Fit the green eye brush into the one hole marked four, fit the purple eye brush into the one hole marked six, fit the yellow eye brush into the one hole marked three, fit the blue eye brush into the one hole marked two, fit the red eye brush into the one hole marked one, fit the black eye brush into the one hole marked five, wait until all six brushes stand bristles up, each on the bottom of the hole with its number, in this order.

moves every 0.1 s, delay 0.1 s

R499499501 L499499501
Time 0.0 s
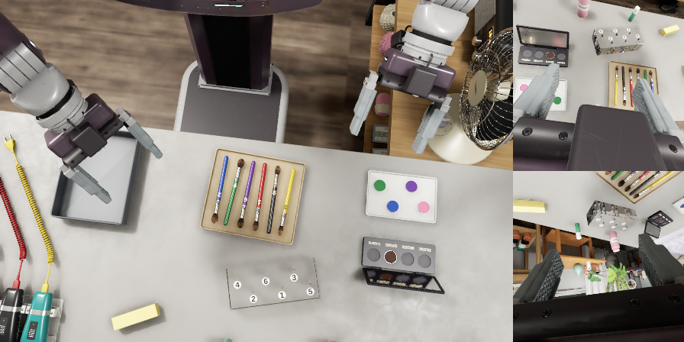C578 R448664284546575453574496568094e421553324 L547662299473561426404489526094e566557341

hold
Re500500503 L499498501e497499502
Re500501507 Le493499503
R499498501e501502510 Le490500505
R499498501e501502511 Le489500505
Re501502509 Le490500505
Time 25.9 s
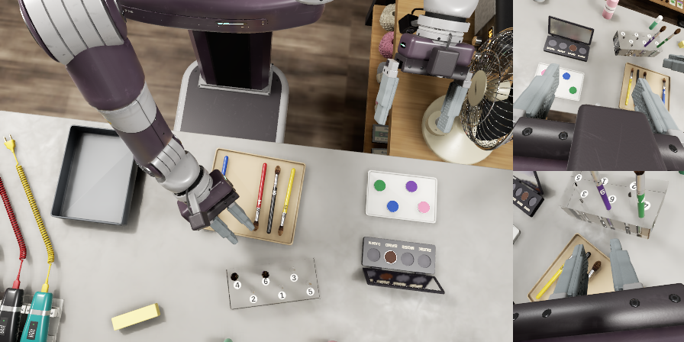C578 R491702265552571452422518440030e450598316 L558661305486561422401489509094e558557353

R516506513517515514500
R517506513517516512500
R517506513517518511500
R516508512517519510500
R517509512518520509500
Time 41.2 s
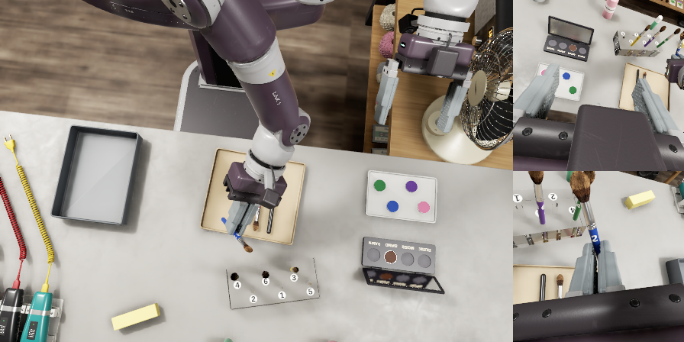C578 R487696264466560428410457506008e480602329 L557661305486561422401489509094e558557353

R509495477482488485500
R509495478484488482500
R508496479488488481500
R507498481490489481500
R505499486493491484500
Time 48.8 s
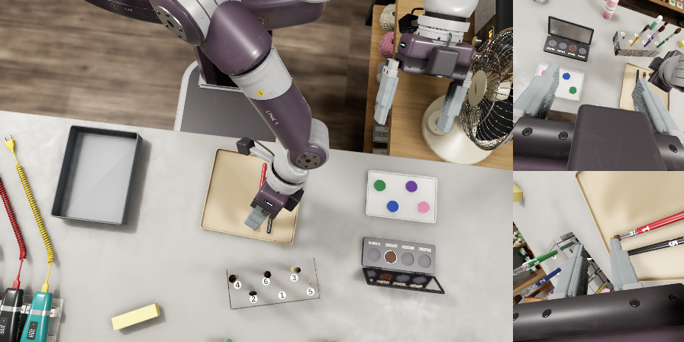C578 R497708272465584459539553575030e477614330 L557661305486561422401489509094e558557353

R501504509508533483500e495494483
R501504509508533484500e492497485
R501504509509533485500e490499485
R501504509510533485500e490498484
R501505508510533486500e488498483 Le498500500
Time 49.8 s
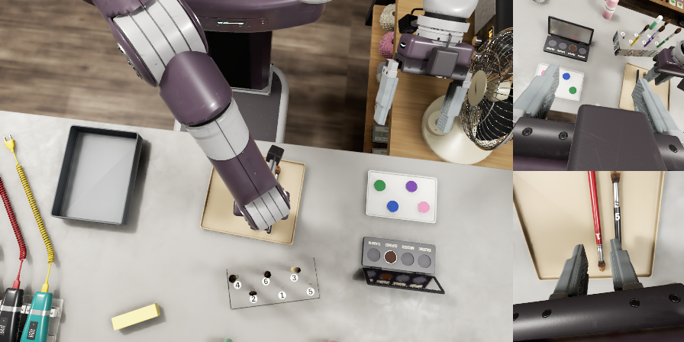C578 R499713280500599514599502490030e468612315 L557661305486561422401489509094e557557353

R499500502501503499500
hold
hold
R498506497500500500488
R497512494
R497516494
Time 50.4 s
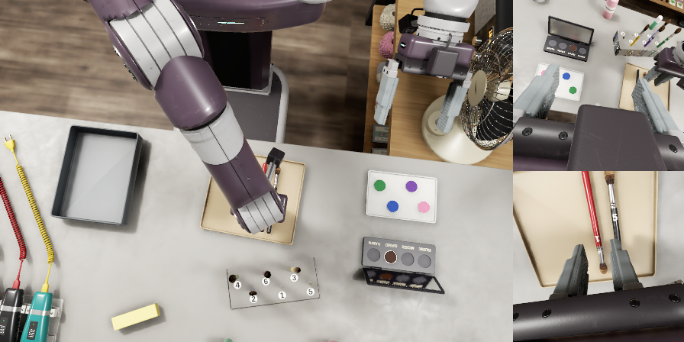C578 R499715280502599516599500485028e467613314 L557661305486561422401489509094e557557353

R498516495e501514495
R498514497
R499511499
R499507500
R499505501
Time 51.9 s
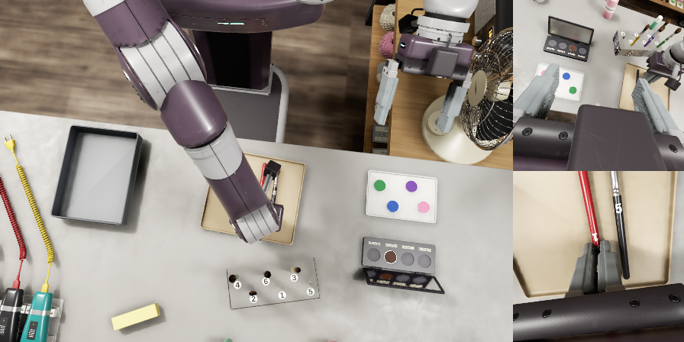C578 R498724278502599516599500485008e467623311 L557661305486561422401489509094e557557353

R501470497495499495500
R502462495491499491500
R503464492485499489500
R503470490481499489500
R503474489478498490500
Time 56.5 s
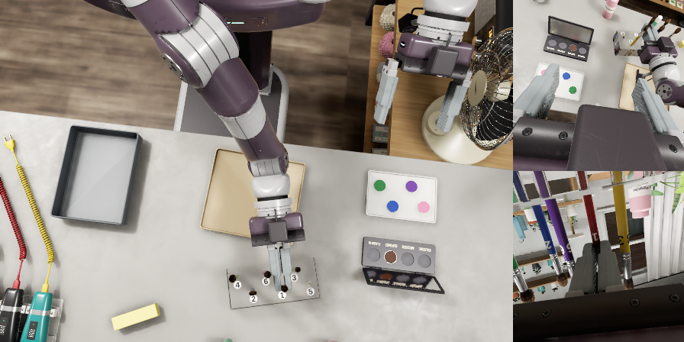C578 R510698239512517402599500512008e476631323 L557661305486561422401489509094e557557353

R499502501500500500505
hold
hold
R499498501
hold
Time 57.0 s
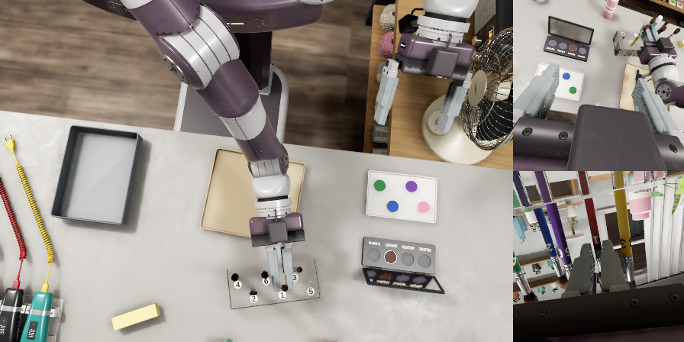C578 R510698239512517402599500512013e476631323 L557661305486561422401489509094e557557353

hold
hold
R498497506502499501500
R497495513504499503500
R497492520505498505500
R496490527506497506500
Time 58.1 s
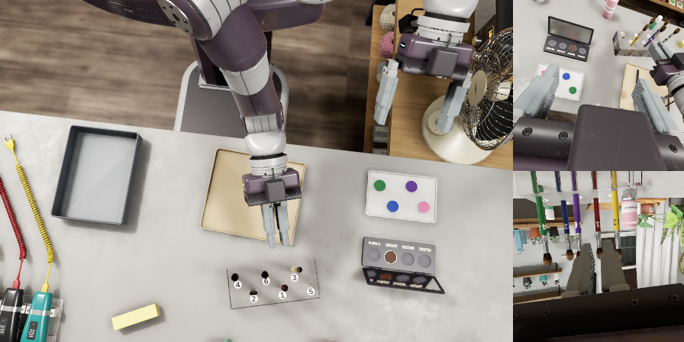C578 R507694259513536408598510518013e481608330 L557661305486561422401489509094e557557353

R499528545524516498500
R499531540523516495500
R499529535521515494500
R499523528518513494500
R500516520513509495500
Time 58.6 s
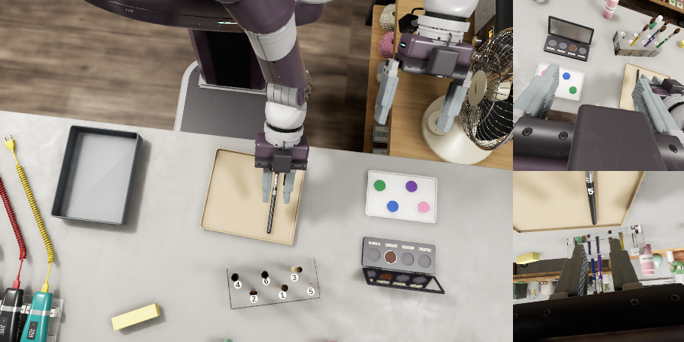C578 R507708284493572431600503494030e487604338 L557661305486561422401489509094e557557353

R500509511507505497500
hold
hold
hold
hold
hold
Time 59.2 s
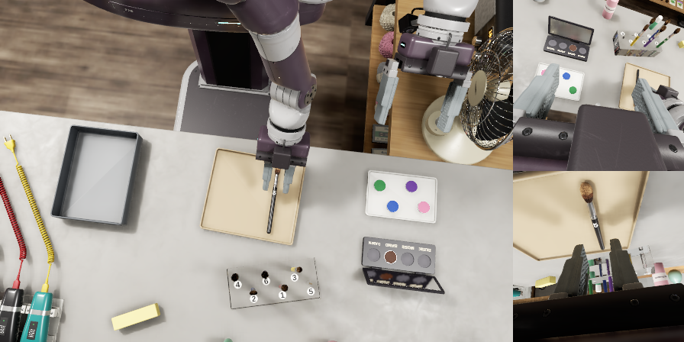C578 R508713289491580441599500485030e488604338 L557661305486561422401489509094e557557353

R498500500
hold
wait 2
R498505493500500500488
R498512487
R498516486
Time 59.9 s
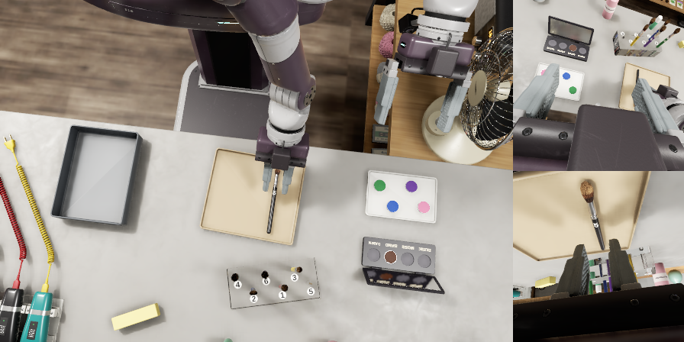C578 R507714288491580441599500485017e488605337 L557661305486561422401489509094e557557353

R498516489
R498513493
R498510497
R499507499
R499505500
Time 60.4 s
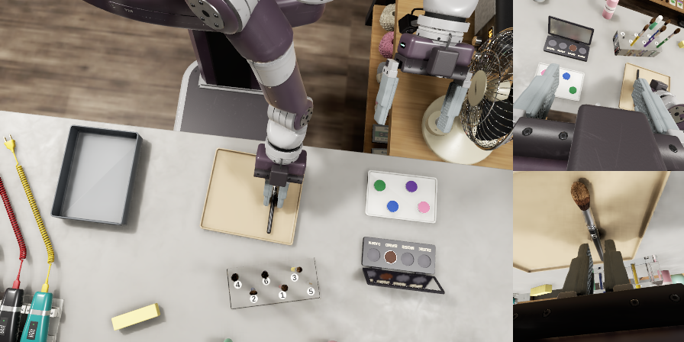C578 R507721282491580441599500485018e487613333 L557661305486561422401489509094e557557353

hold
R500500501
hold
R499499501500500500482
hold
hold
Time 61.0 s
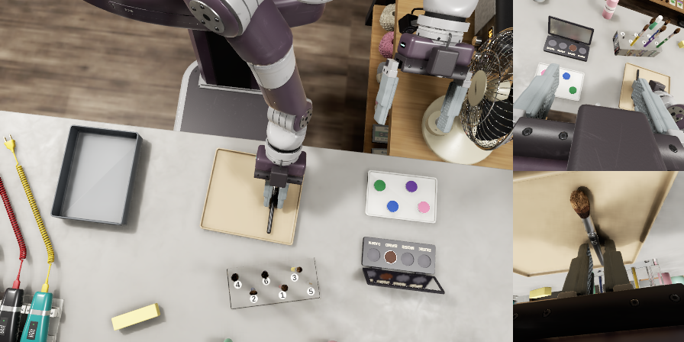C578 R507723282491580441599500485018e487614333 L557661305486561422401489509094e557557353

hold
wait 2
R499493500
R500485500500501499500
R501475498499509491500
R503469495498517483500
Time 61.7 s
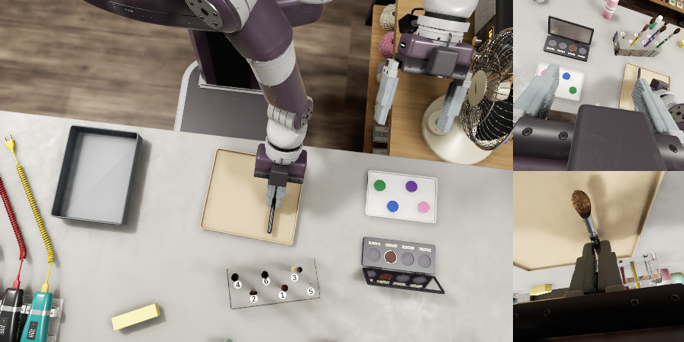C578 R507719282492581441599498483008e487612333 L557661305486561422401489509094e557557353

R504472492498523478500
R504480491498526475500
R505484490497527474500
R506485490497527474500
R506487490497527473500e489499504 Le502500500
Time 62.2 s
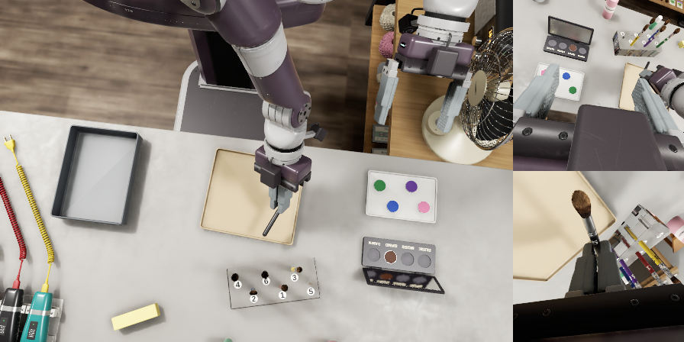C578 R509708278500580440577462449008e482602333 L557661305486561422401489509094e557557353

R506488490497527473500e489502505 Le503500500
R506488489496526474500
R507488488496527474500
R507489488497527473500
R507490488497526473500
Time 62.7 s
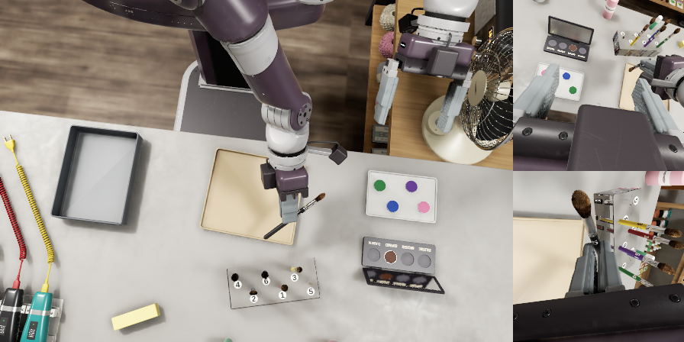C578 R513701271507574433511433427008e477602335 L557661305486561422401489509094e558557353

R508490487496526473500
R508490487496527474500
R508491487497527474500
R508491487497527473500
R507492487497527473500
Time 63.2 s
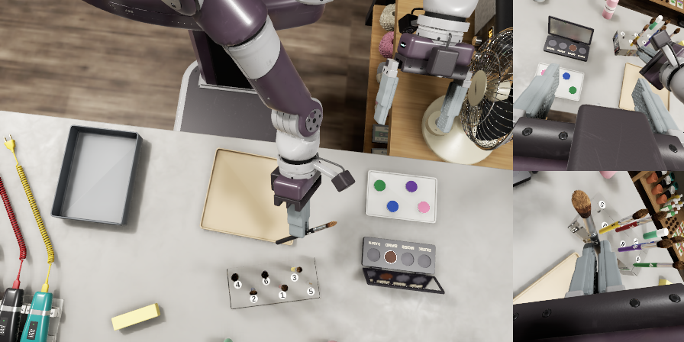C578 R518696264507567426445441441008e476607336 L557661305486561422401489509094e558557353

R507493487496526474500
R508494486496526474500
R508494486497526474500
R507496487497524476500
R506497489497522478500
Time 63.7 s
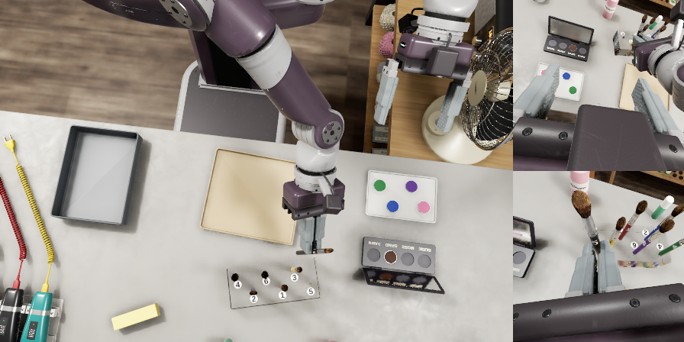C578 R522693256501561421404477482008e478615335 L557661305486561422401489509094e558557353

R505498492498517483500
R504499495498512488500
R501499497499506493500
hold
R499499501500500500500
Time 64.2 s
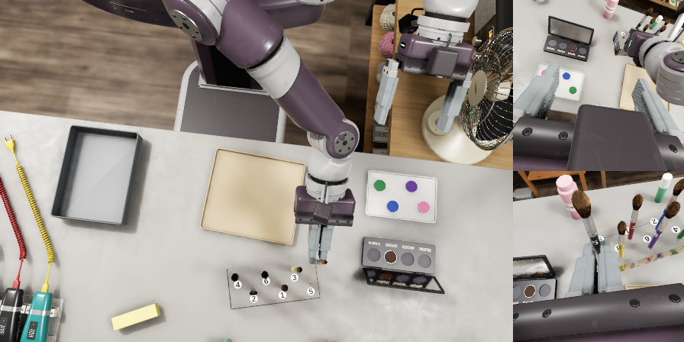C578 R525693253496559420400500505008e480621334 L557661305486561422401489509094e558557353

hold
hold
R498499493
R497500486
R497501482500500499500
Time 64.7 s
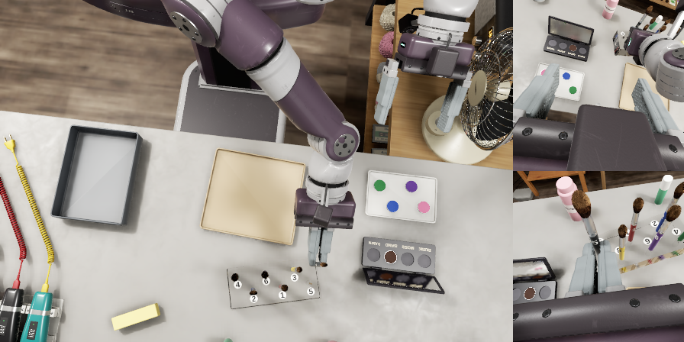C578 R524693251496559420400499505008e480622333 L557661305486561422401489509094e558557353

R498502482
R499503485499500499500
R499504490
R499506495
R499507499
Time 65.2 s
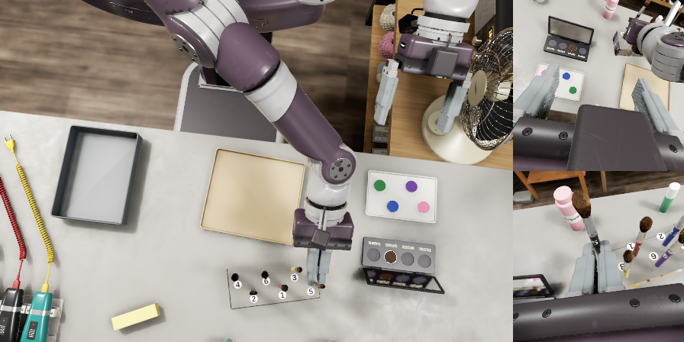C578 R524695243496559419400501505008e480627329 L557661305486561422401489509094e558557353

R499508501e502506499 Le502501500
R499509502
R499510501
R499512501
R499514501
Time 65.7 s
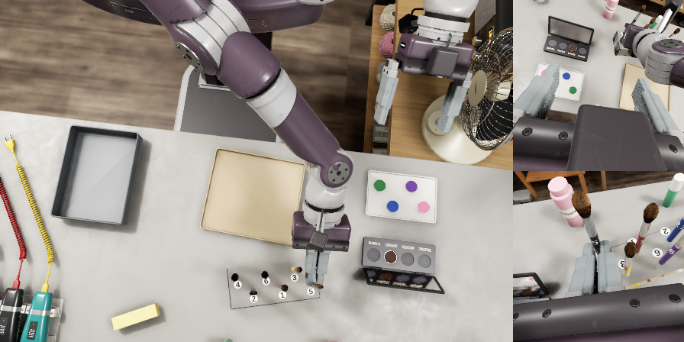C578 R524700242496559419400501505008e480632328 L557661305486561422401489509094e558557353

R499515501
R499514501
R499511501
R499507501
R499504501
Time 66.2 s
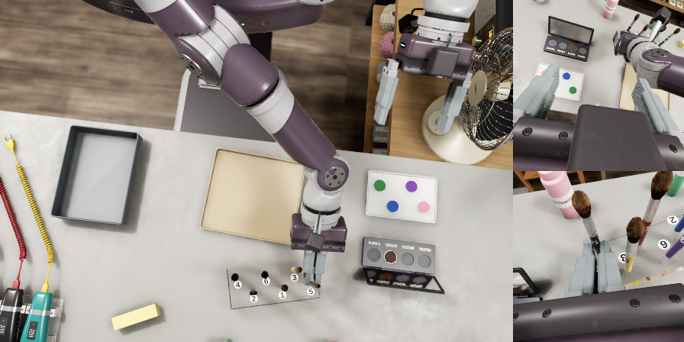C578 R524708242496559419400501505008e480640328 L557661305486561422401489509094e558557353

Re504495497 Le502501500
hold
hold
hold
R499502501501500500515
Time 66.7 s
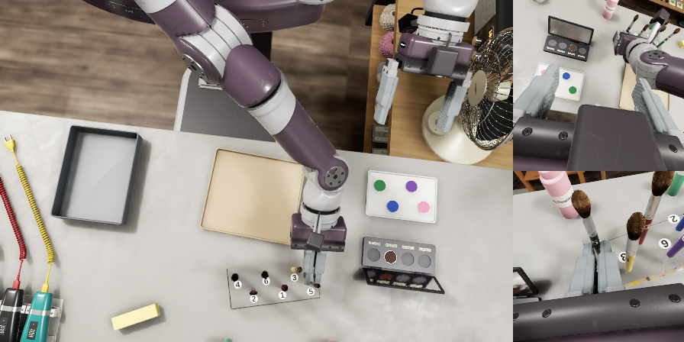C578 R524708242496558419400501505008e481639328 L557661305486561422401489509094e558557353

R499502501501500500505
R499499502
R499496507e502488502
R499494514e506480503 Le499501499
R500491521
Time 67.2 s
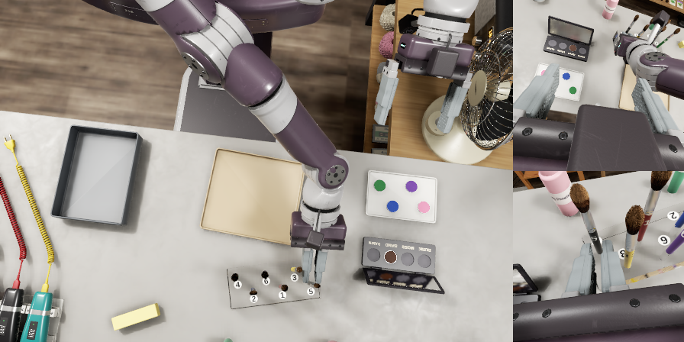C578 R524708244496559419400501505013e481638328 L557661305486561422401489509094e558557353

R500489528500500500540
R498484535500500500540
R495481541500500500540
R489476541500501500540
R484474538500501501540
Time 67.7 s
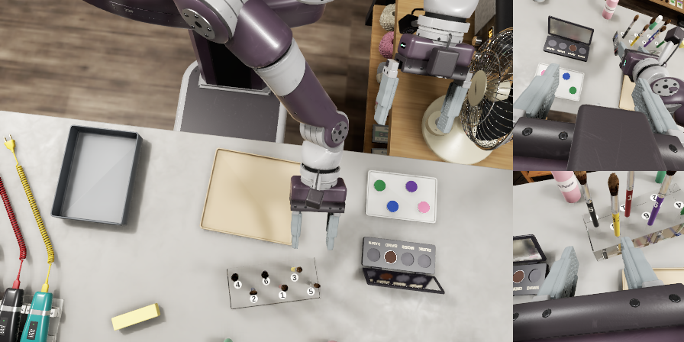C578 R523701261497559419400501504070e484621335 L557661305486561422401489509094e558557353

R481475533
R481477528
R484481521
R488486514
R492493507
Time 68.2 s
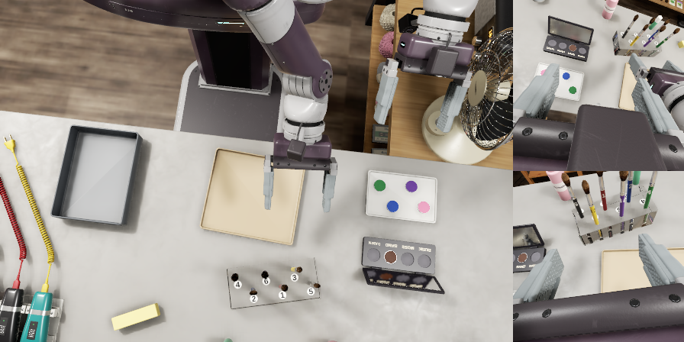C578 R516690276497559419400501504094e480603344 L557661305486561422401489509094e558557353

hold
hold
hold
R499499501
hold
hold
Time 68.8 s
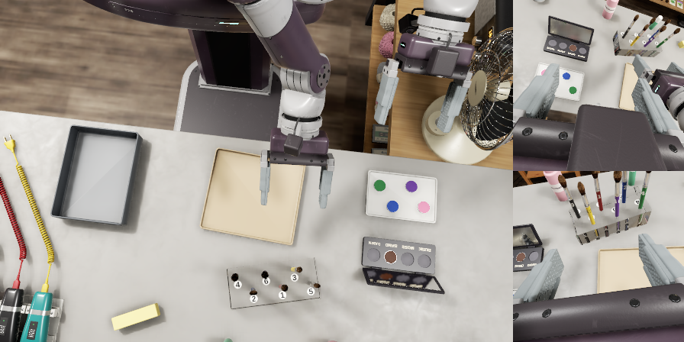C578 R514689277496559419400500505094e479601345 L557661305486561422401489509094e558557353

hold
R499499500
hold
hold
hold
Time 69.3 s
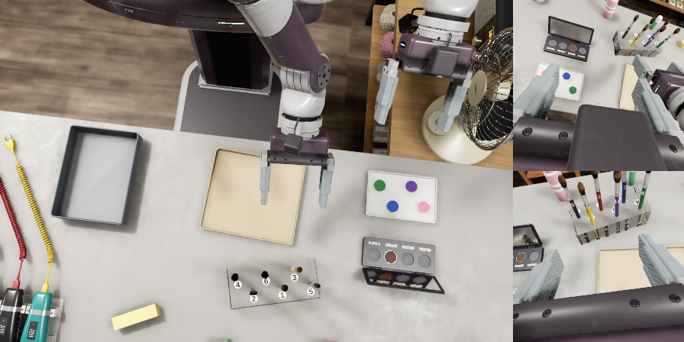C578 R514689277496559419400500505094e479601345 L557661305486561422401489509094e558557353

hold
hold
hold
hold
hold
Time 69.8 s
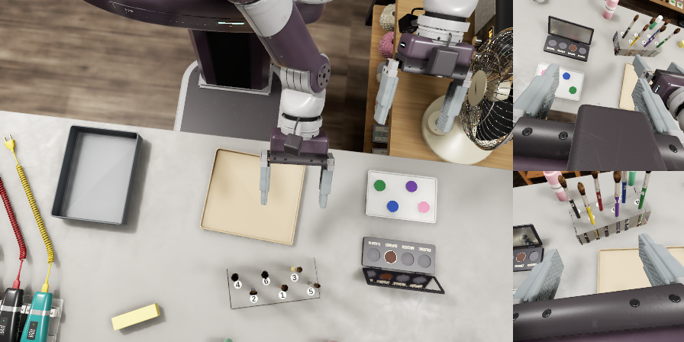C578 R514689277496559419400500505094e479601345 L557661305486561422401489509094e558557353

done
